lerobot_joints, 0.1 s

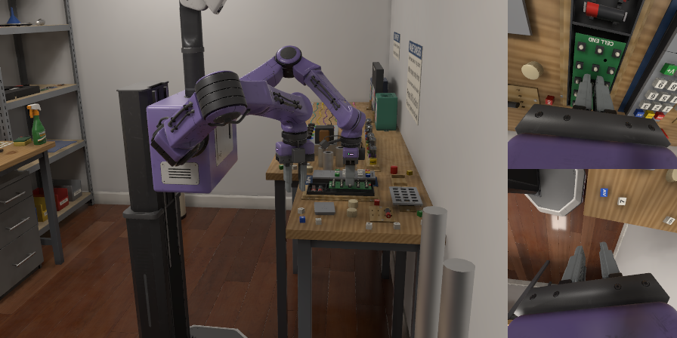R joints 133 44 60 131 89 88 -63, 356 -125 142, 0 0 -100, 92 38 0, 28. L joints 130 36 34 105 -44 -67 64, 495 222 48, 0 0 -100, -3 100 0, 10. Torso joints 674. Base. Camera 524 -1441 589, -20 94 -29, 98 20 -3
{"right_j1.pos": 133.0, "right_j2.pos": 44.4, "right_j3.pos": 60.1, "right_j4.pos": 130.7, "right_j5.pos": 89.0, "right_j6.pos": 87.9, "right_j7.pos": -63.3, "right_grip.pos": 30, "left_j1.pos": 130.1, "left_j2.pos": 36.3, "left_j3.pos": 33.7, "left_j4.pos": 105.3, "left_j5.pos": -44.2, "left_j6.pos": -66.8, "left_j7.pos": 64.4, "left_grip.pos": 10, "t1.pos": 674.3, "forward.pos": 0.0, "left.pos": 0.0, "turn_left.pos": 0.0}

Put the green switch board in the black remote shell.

{"right_j1.pos": 133.0, "right_j2.pos": 44.4, "right_j3.pos": 60.1, "right_j4.pos": 130.7, "right_j5.pos": 89.0, "right_j6.pos": 87.9, "right_j7.pos": -63.3, "right_grip.pos": 30, "left_j1.pos": 128.9, "left_j2.pos": 35.7, "left_j3.pos": 33.4, "left_j4.pos": 105.0, "left_j5.pos": -45.3, "left_j6.pos": -65.3, "left_j7.pos": 64.3, "left_grip.pos": 0, "t1.pos": 674.3, "forward.pos": 0.0, "left.pos": 0.0, "turn_left.pos": 0.0}
